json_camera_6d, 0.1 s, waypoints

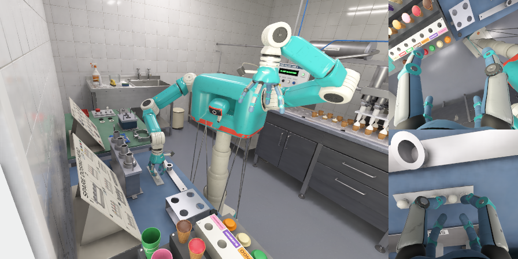R -214 244 1114, -8 92 39, -38 33 -87, 39, tips 0 -27 123, 27 0 123, 0 26 123, -27 0 123. L 225 -83 660, -8 92 39, -77 -31 56, 126, tips 0 73 123, 73 0 123, 0 -73 123, -73 0 123. Base. Camera 736, 8 -92 -39
{"right": {"position": [-0.214, 0.244, 1.114], "rotation": [0.922, 0.219, -0.320, -0.378, 0.329, -0.865], "gripper": 0.039, "thumb": [0.000, -0.027, 0.123], "index": [0.027, 0.000, 0.123], "middle": [0.000, 0.026, 0.123], "ring": [-0.027, 0.000, 0.123]}, "left": {"position": [0.225, -0.083, 0.660], "rotation": [-0.629, 0.260, -0.733, -0.773, -0.307, 0.555], "gripper": 0.126, "thumb": [0.000, 0.073, 0.123], "index": [0.073, 0.000, 0.123], "middle": [0.000, -0.073, 0.123], "ring": [-0.073, 0.000, 0.123]}, "base": [0.000, 0.000, 0.000]}

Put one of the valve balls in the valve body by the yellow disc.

{"right": {"position": [-0.215, 0.244, 1.114], "rotation": [0.922, 0.218, -0.320, -0.378, 0.328, -0.866], "gripper": 0.039, "thumb": [0.000, -0.026, 0.123], "index": [0.026, 0.000, 0.124], "middle": [0.000, 0.025, 0.123], "ring": [-0.027, 0.000, 0.123]}, "left": {"position": [0.225, -0.084, 0.660], "rotation": [-0.629, 0.259, -0.733, -0.773, -0.307, 0.555], "gripper": 0.126, "thumb": [0.000, 0.073, 0.123], "index": [0.073, 0.000, 0.123], "middle": [0.000, -0.073, 0.123], "ring": [-0.073, 0.000, 0.123]}, "base": [0.000, 0.000, 0.000]}
